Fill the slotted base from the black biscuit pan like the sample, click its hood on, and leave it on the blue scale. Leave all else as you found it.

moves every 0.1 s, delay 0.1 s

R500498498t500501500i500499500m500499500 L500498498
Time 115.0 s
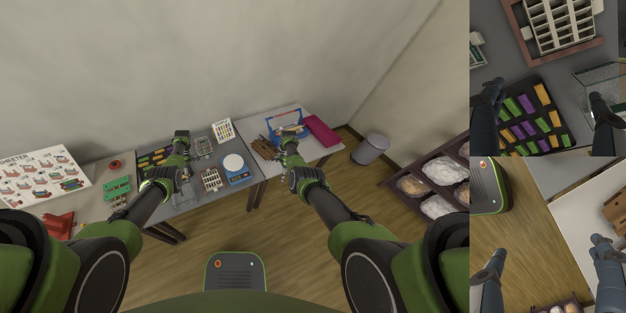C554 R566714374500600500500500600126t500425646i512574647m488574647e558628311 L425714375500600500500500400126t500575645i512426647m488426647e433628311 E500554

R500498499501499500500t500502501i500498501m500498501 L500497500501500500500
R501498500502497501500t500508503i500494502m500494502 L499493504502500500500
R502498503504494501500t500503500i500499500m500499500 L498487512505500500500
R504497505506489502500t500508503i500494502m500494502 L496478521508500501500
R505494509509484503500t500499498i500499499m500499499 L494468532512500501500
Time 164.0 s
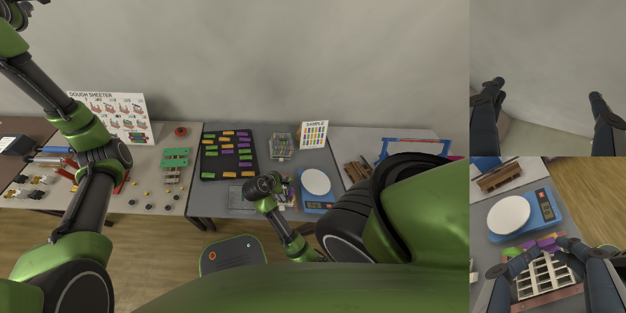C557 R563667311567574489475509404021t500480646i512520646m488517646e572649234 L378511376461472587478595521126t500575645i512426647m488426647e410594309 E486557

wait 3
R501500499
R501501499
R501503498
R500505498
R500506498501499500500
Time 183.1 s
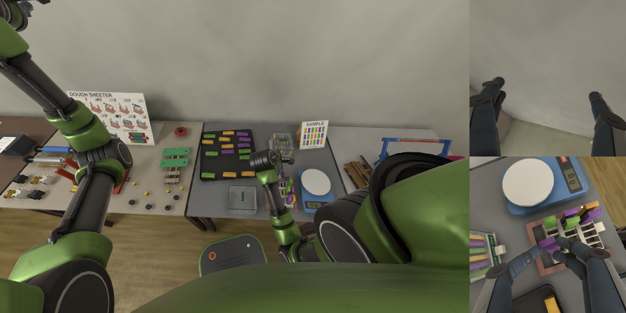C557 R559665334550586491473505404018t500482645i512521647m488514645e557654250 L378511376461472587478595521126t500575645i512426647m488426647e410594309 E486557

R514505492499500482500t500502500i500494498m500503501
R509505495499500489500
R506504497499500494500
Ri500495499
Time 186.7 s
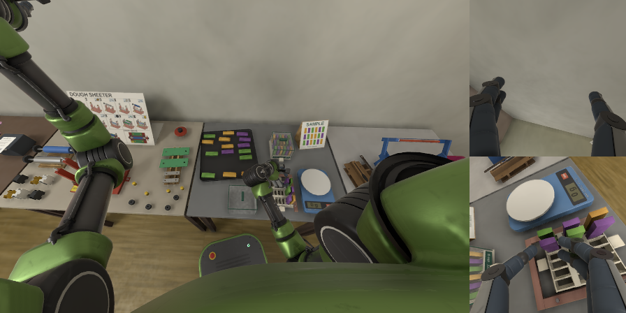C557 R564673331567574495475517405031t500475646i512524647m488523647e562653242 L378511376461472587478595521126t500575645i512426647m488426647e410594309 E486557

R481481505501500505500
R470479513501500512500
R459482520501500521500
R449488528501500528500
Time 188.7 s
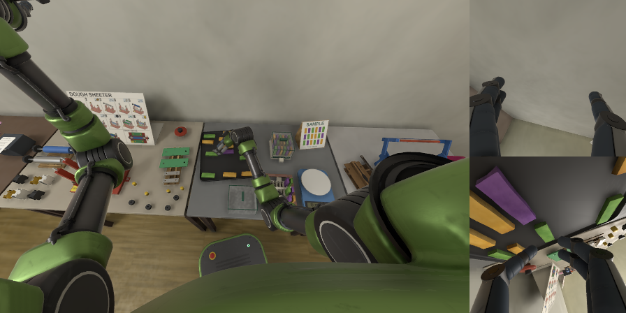C557 R476680377433574499480480404032t500475646i512524647m488523647e541653282 L376514375461472588478595521126t500575645i512426647m488426647e408598308 E486557

R498507501501501506500
R500503500
hold
hold
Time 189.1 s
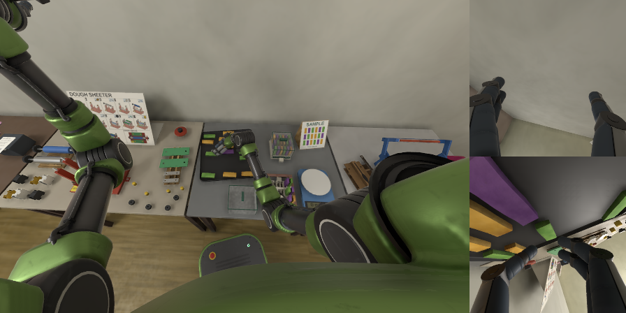C557 R474683379426567499481478404032t500475646i512524647m488523647e542653281 L376514375461472588478595521126t500575645i512426647m488426647e408598308 E486557

R501503499500499500500
R501506499500498501500
R502512498
R502516498500498500500
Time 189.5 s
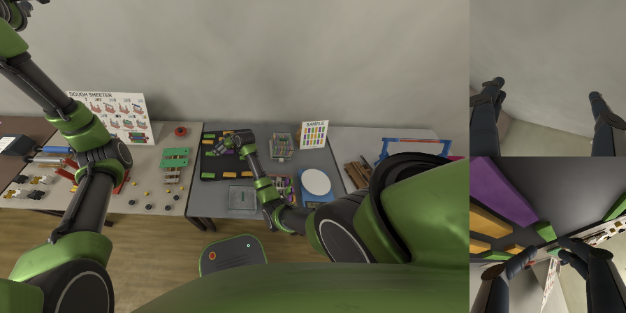C557 R474684379426567499482478404032t500475646i512524647m488523647e542653281 L376514375461472588478595521126t500575645i512426647m488426647e408598308 E486557

R502517498500499500500
R502515498t500505500i500496500m500495500
R501511499t500506500i500495500
R501507499t500506500i500495500m500495500
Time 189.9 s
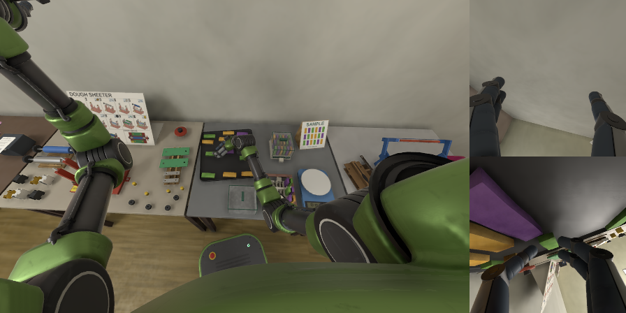C557 R475689378425567498483478404030t500476646i512523647m488522647e542653281 L376514375461472588478595521126t500575645i512426647m488426647e408598308 E486557

Rt500502499i500498499m500498499
Rt500504498i500496498m500497498
Rt500507497i500493498m500495498
hold
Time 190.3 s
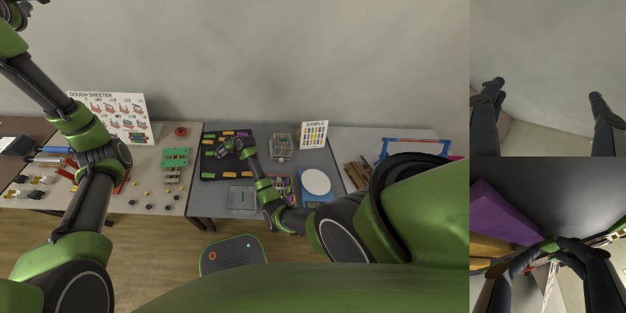C557 R477687380425566498484478404022t500480645i512521646m488517646e545650283 L378511376461472587478595521126t500575645i512426647m488426647e410594309 E486557

Rt500505499m500498500
Ri500492498m500499500
R500499498
R499494499t500505499m500499500
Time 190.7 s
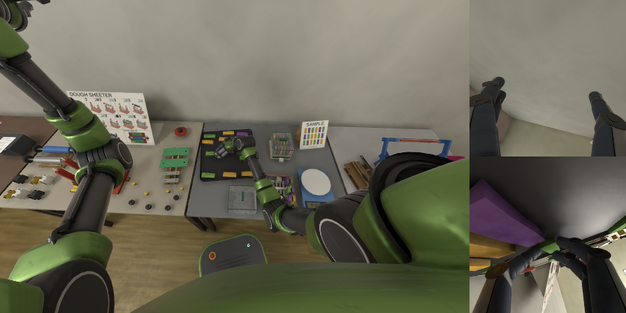C557 R475691379425566498483478404018t500482645i512521647m488514645e542654281 L376514375461472588478595521126t500575645i512426647m488426647e408598308 E486557

R502487496500500498500
R508479492500500495500t500504499
R519475483499500489500t500502500i500494499m500502501
R530474473499500482500t500501500i500495499m500503501
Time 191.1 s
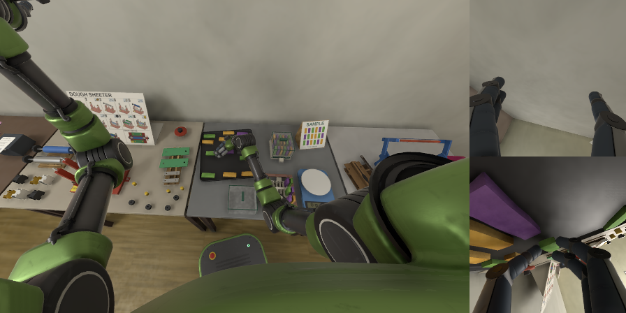C557 R476686377428569498483479404018t500482645i512521647m488513645e542654280 L376514375461472588478595521126t500575645i512426647m488426647e408598308 E486557

R540476464498499475500t500502499m500502500
R549476457498499471500t500504499i500494499
R554478452498499469500t500505498i500494498m500499499
R557479449498499470500i500493498m500498500
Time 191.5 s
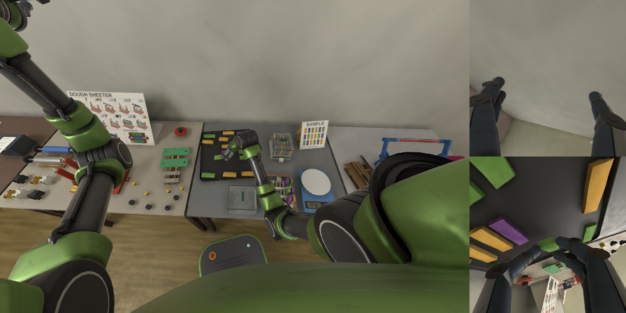C557 R490679366449586496478483404020t500481645i512521647m488515645e544655275 L376514375461472588478595521126t500575645i512426647m488426647e408598308 E486557

R558482448497499471500t500506498i500492498m500498500
R558483447497500472500i500491497
R558485447497500473500
R559486447498500473500m500499499
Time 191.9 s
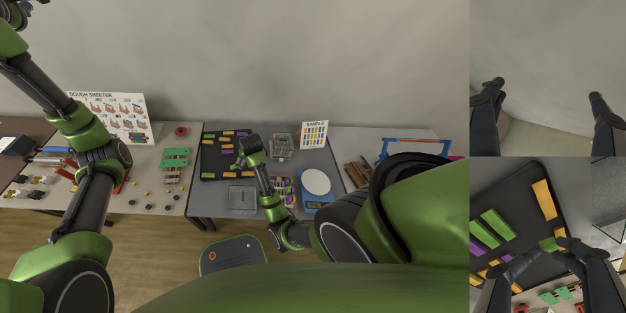C557 R509673349479598495473489404018t500482645i512521647m488513645e547657266 L376514375461472588478595521126t500575645i512426647m488426647e408598308 E486557

R559488447498499473500
R559489447497499472500
R559491447497499471500
R559493447497499469500
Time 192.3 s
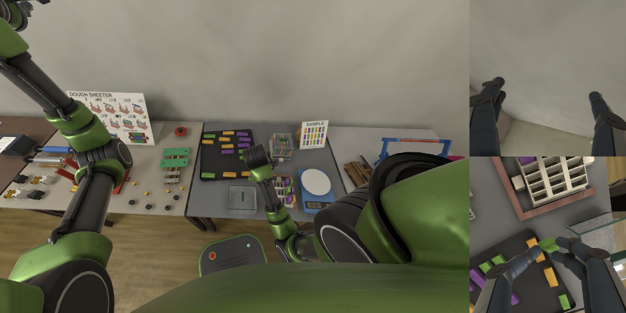C557 R531666334510599493472496404018t500482645i512521647m488512644e554654256 L378511376461472587478595521126t500575645i512426647m488426647e410594309 E486557

R557495450497499468500
R552498454497500467500
R543501461498500469500
R533504470498499473500
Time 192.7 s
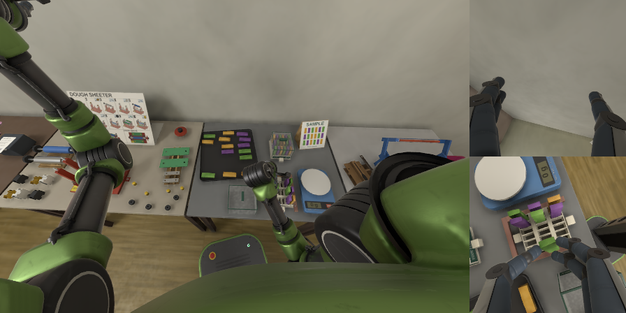C557 R550664318544589490472503404018t500482645i512521647m488512644e563653243 L378511376461472587478595521126t500575645i512426647m488426647e410594309 E486557

R523506479498499478500
R514508487499500484500t500503499i500493498m500502501
R507507493499500490500t500501500i500494498m500503502
R503505496
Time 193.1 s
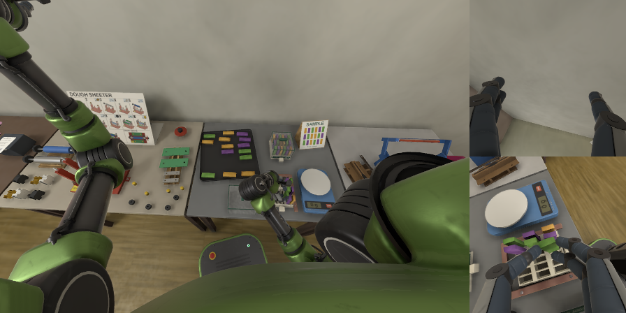C557 R558666311564576489474509404018t500481645i512521647m488513645e571650237 L378511376461472587478595521126t500575645i512426647m488426647e410594309 E486557

R501502498500500498500t500502500
R501500499500500499500i500495499
hold
hold
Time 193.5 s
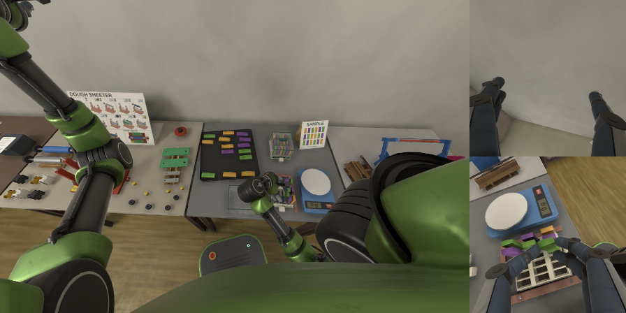C557 R559667310566574489474509404020t500480646i512520647m488515646e572650237 L378511376461472587478595521126t500575645i512426647m488426647e410594309 E486557

hold
R500501499
hold
R500503499
R501504500
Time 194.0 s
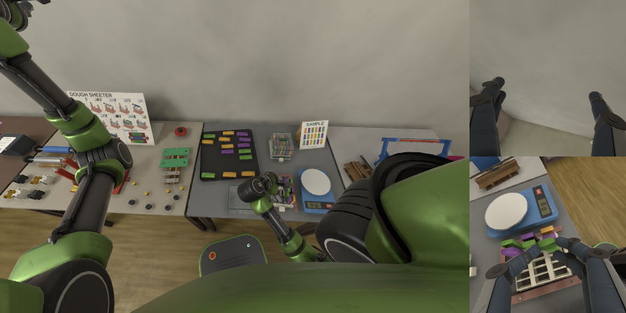C557 R559667310567574489474509404020t500480646i512520647m488515646e572650237 L378511376461472587478595521126t500575645i512426647m488426647e410594309 E486557

R501505499
R501506499501500500500
R500506498502500500500
R500506498503500500500
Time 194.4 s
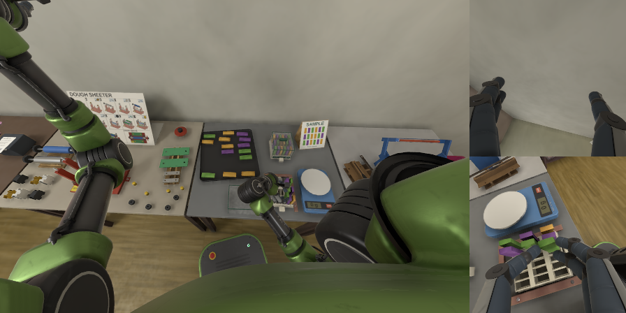C557 R559669310567574489474510404020t500480646i512520647m488515646e572650236 L378511376461472587478595521126t500575645i512426647m488426647e410594309 E486557

R500506497503500500500
R501506496503500500500
R501506496503500500500
R500506497503500500500
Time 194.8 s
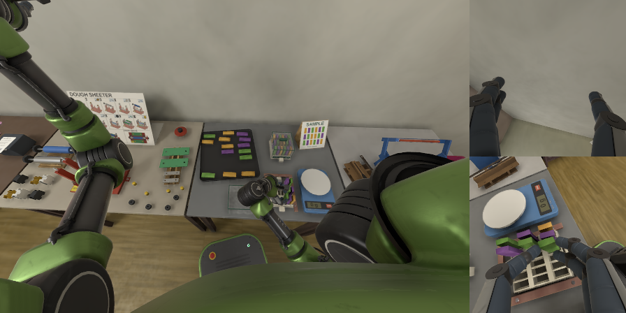C557 R559671310567574492474513404020t500480646i512520647m488515646e574649235 L378511376461472587478595521126t500575645i512426647m488426647e410594309 E486557

R500506497503500500500
R500506498503500500500
R501505498
hold
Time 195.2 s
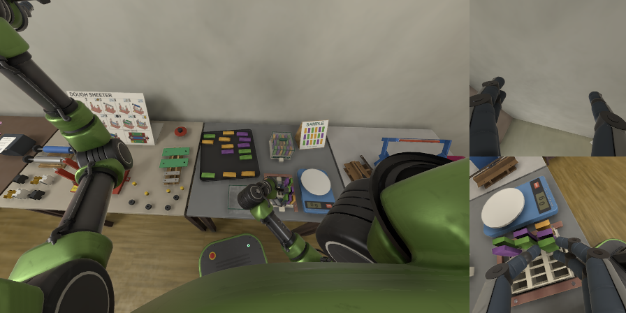C557 R559673309567574495474516405020t500480646i512520647m488515646e576649234 L378511376461472587478595521126t500575645i512426647m488426647e410594309 E486557

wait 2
Ri500497499
Rt500501500i500499500
Rt500499500i500501500m500501500
Rt500498500i500502500m500503500
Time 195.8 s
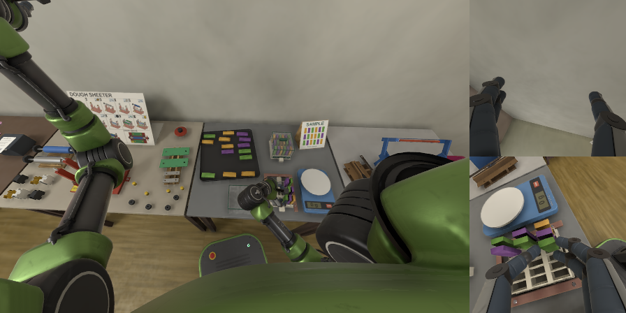C557 R559674309567574495474516405021t500480646i512521647m488515646e577648234 L378511376461472587478595521126t500575645i512426647m488426647e410594309 E486557

Rt500496500i500503500m500504500
Rt500496500i500504500m500505500
Ri500502500m500505500
Ri500500499m500504501
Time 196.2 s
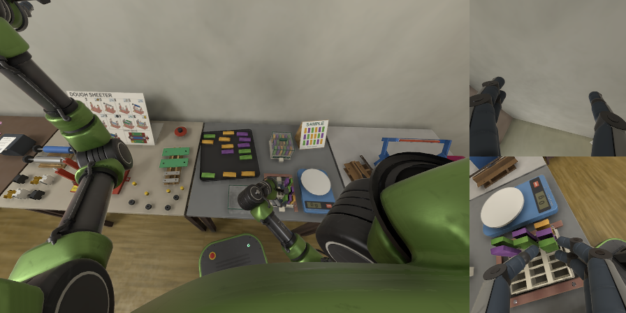C557 R559674309567574495474516405028t500476646i512524647m488519646e577648234 L378511376461472587478595521126t500575645i512426647m488426647e410594309 E486557

R500499499i500499500m500503501
R497496498i500499500
R493491499500500501500
R488484508501499505500
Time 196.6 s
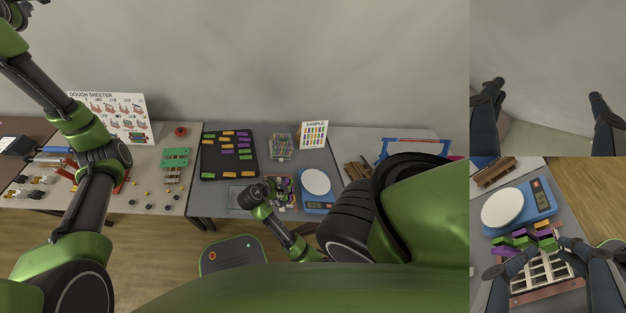C557 R559673309567574495474516405031t500475646i512524647m488522647e577648234 L378511376461472587478595521126t500575645i512426647m488426647e410594309 E486557

R485479519501499511500
R478481533502498519500
R472486545502497526500
R465491556503496531500
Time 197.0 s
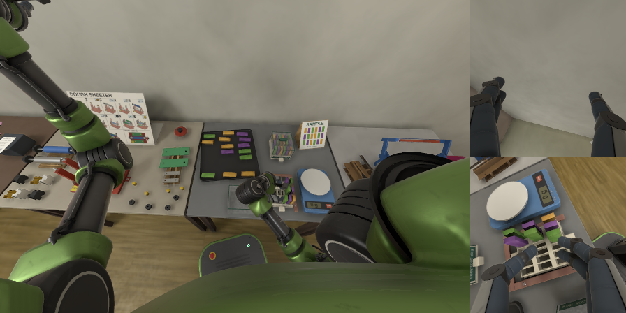C557 R554668314559581496474514405031t500475646i512524647m488523647e571650238 L378511376461472587478595521126t500575645i512426647m488426647e410594309 E486557

R460495564503496533500
R457498568503495533500
R456500570503496532500
R456502570504496531500
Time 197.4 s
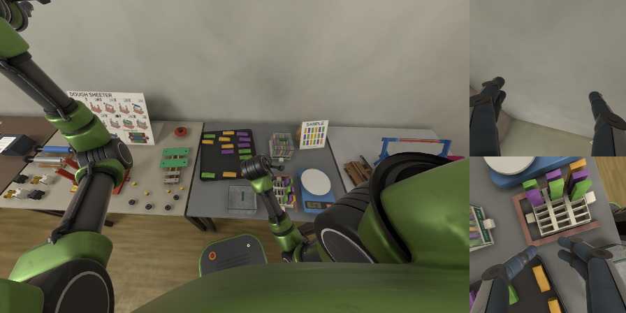C557 R540667334527596500474507404031t500475646i512523647m488523647e558654250 L378511376461472587478595521126t500575645i512426647m488426647e410594309 E486557

R456503570504496530500
R456506569503496530500
R456508569503496530500
R456510569503496531500
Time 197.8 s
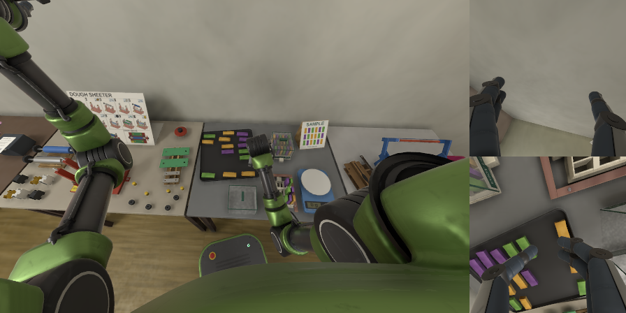C557 R520672359488599503477500403031t500475646i512523647m488523647e547656269 L376514375461472588478595521126t500575645i512426647m488426647e408598308 E486557

R456512568503496533500
R459514564503496535500
R463517557503496535500
R471517545503497532500
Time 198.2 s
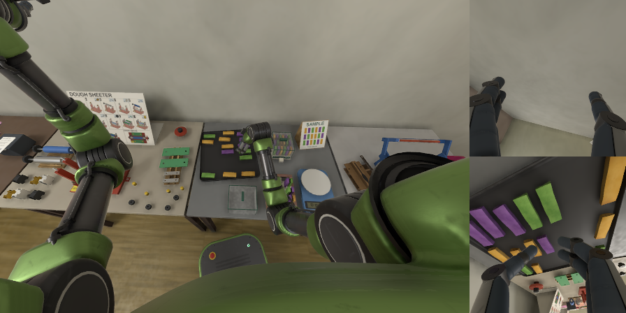C557 R507675379457590504482496402031t500475646i512523647m488523647e546654280 L376514375461472588478595521126t500575645i512426647m488426647e408598308 E486557

R479517533503498528500
R488515520502499521500
R493512510502499514500
R497508504501500508500
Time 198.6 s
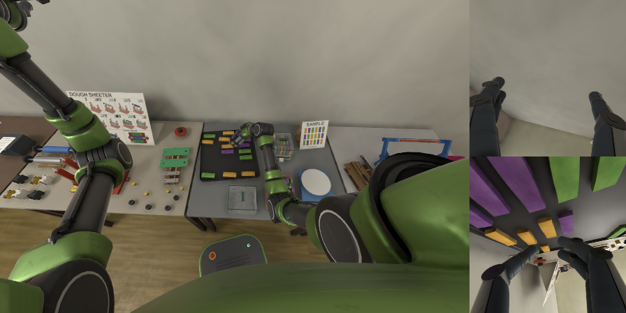C557 R498680392430571504487493401031t500475646i512523647m488523647e547652287 L376514375461472588478595521126t500575645i512426647m488426647e408598308 E486557

hold
R500502500
hold
hold
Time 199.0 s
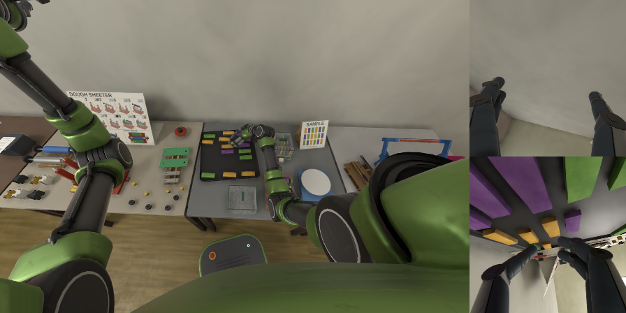C557 R497681394425566505488493401031t500475646i512523647m488523647e547652288 L376514375461472588478595521126t500575645i512426647m488426647e408598308 E486557

hold
R498501498
R495502497
R492505497
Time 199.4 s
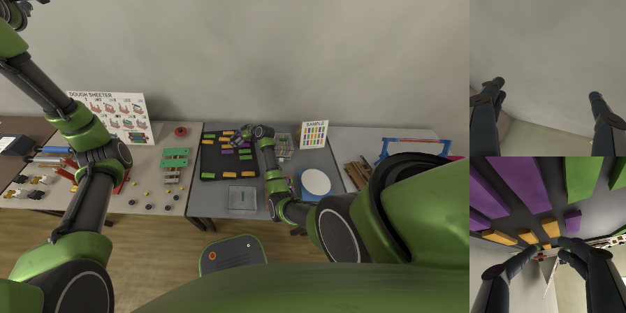C557 R497682394425566505488493401031t500475646i512523647m488523647e547652288 L376514375461472588478595521126t500575645i512426647m488426647e408598308 E486557

R491508497
R492511497
R493513497
R496512498
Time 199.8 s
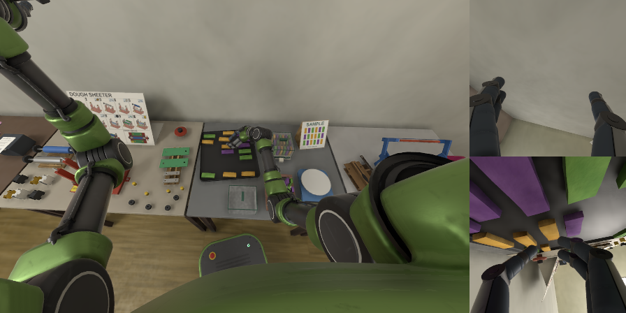C557 R494685393425566505488493401031t500475646i512523647m488523647e547652287 L376514375461472588478595521126t500575645i512426647m488426647e408598308 E486557

R498510499
R500506502
R500502505
R500500508
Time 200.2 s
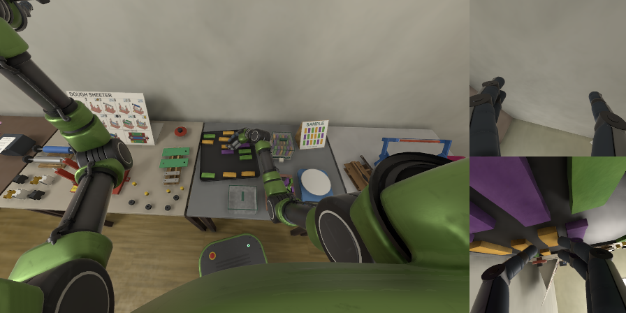C557 R493688393425566505488493401031t500475646i512524647m488523647e546652287 L376514375461472588478595521126t500575645i512426647m488426647e408598308 E486557

R500499508
R501496505
R502493501
R506488499498499500500
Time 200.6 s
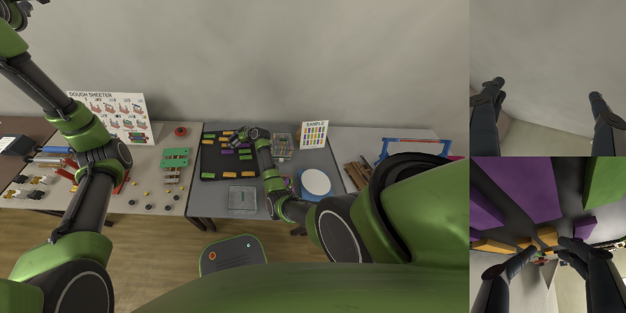C557 R493688396425566504488493401031t500475646i512524647m488523647e546651290 L376514375461472588478595521126t500575645i512426647m488426647e408598308 E486557

R509486498495498500500
R511487499492496499500
R511490499490495499500
R509494500490495499500
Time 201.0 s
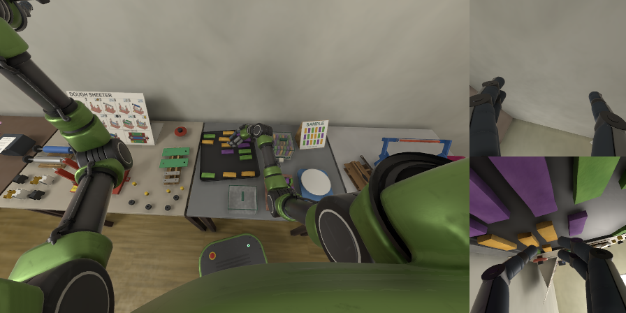C557 R496684395426567499490487401031t500475646i512523647m488523647e547650292 L376514375461472588478595521126t500575645i512426647m488426647e408598308 E486557

R506497500492496499500
hold
R501498499497499500500
hold
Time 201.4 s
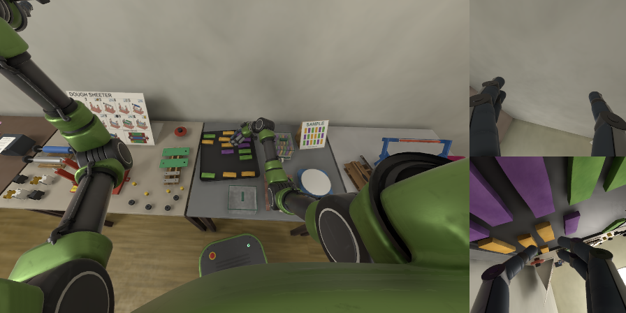C557 R497683395427567490494479402031t500475646i512523647m488523647e547647297 L376514375461472588478595521126t500575645i512426647m488426647e408598308 E486557

hold
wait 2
R500501499501501500500
R500504498501503500500
R499511498500504500500
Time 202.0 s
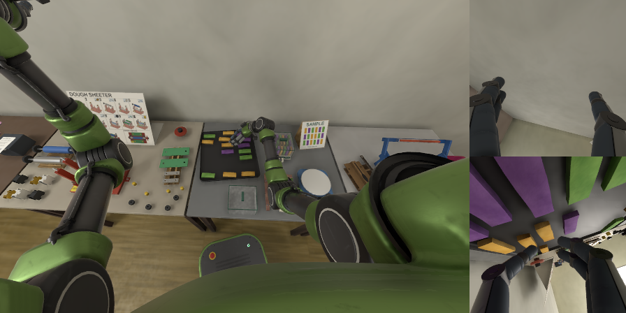C557 R497683395426567489494478403031t500475646i512523647m488523647e547647298 L376514375461472588478595521126t500575645i512426647m488426647e408598308 E486557

R499516498500505500500
R499518498
R500517498t500506500i500495500m500495500
R500512499m500494500
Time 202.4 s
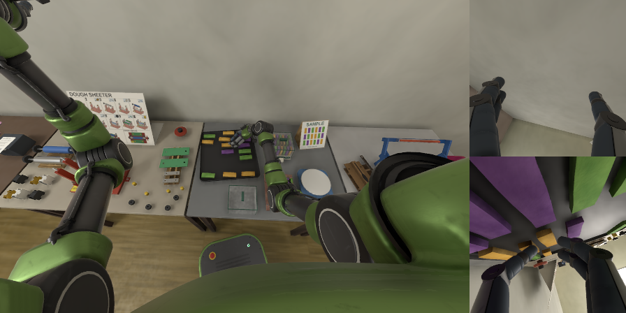C557 R497687395426567493490478403031t500475646i512523647m488523647e547648295 L376514375461472588478595521126t500575645i512426647m488426647e408598308 E486557

R500508499t500506500i500495500
R500504499t500504498i500497499m500497499
Rt500506497i500494498m500496498
Ri500493498
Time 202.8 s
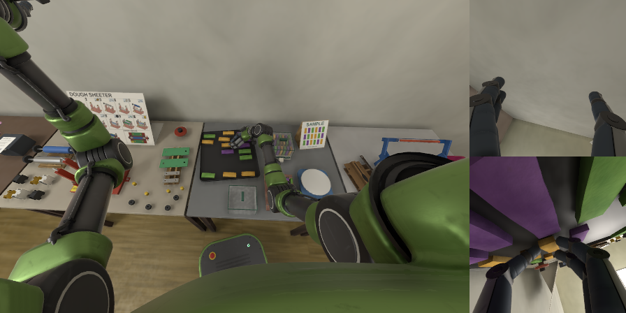C557 R497690395426567494489479403021t500481646i512521647m488517647e547648295 L376514375461472588478595521126t500575645i512426647m488426647e408598308 E486557

hold
Rt500505499i500492498m500498500
hold
R500499498m500499500
R500494499i500491497
R502488496500500498500
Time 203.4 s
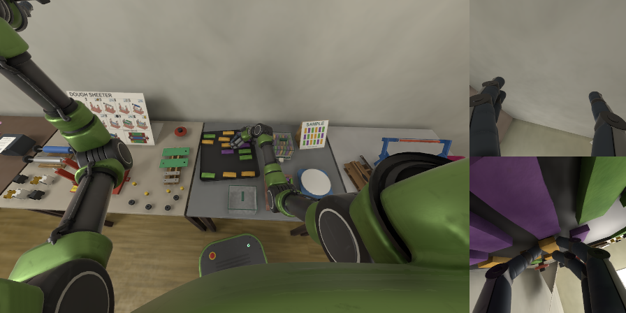C557 R497691395426567494489479403018t500482645i512521647m488513645e547648295 L376514375461472588478595521126t500575645i512426647m488426647e408598308 E486557

R506480491500500495500i500492498
R512476481500500489500t500503499i500494498m500502500
R520475471499500481500t500502500i500494499
R527475459499501474500
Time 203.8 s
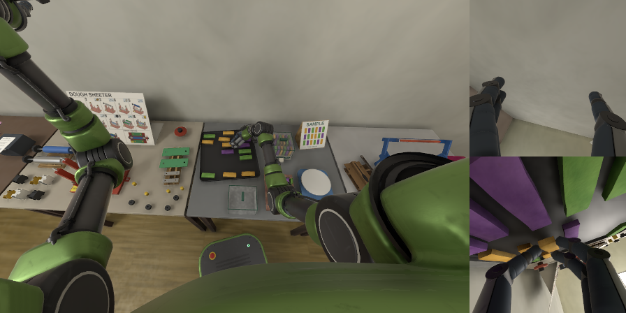C557 R499686392429571493488479403018t500482645i512521647m488513645e547649293 L376514375461472588478595521126t500575645i512426647m488426647e408598308 E486557

R535476448499501468500t500504499i500493498m500499500
R541477440499501466500t500506498
R545478436498500466500i500493498
R546480434498500467500t500506498i500492498m500498500
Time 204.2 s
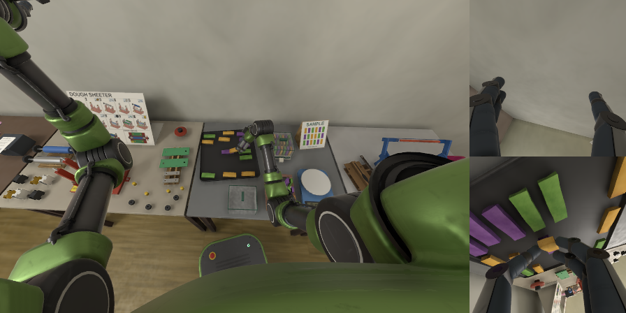C557 R509679377456589494481484403019t500481645i512520647m488514645e546653283 L376514375461472588478595521126t500575645i512426647m488426647e408598308 E486557

R547482434498500467500t500506498i500491497
R548485433498500468500
R548487433498500468500i500492498
R549488433498500467500t500505499
